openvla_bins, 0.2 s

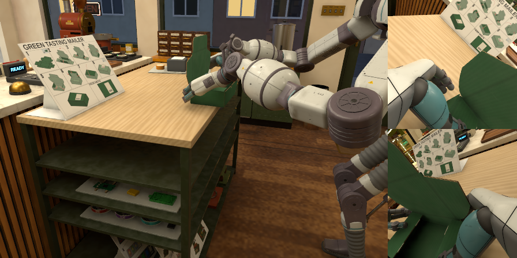R 96 -258 1405, 1 83 -55, -98 10 15, 83, tips 23 6 153, 30 110 154, 6 110 155. L 14 -165 1209, -18 11 98, 86 -46 21, 77, tips 23 -11 154, 29 -107 156, 6 -110 155. Base. Camera 1240, 1 -92 -39

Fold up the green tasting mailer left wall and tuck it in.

128 128 128 128 128 128 146 128 128 128 128 128 129 128 128 128 134 128 125 126 117 115 100 129 115 126 128 137 127 128 135 127 128 128 128
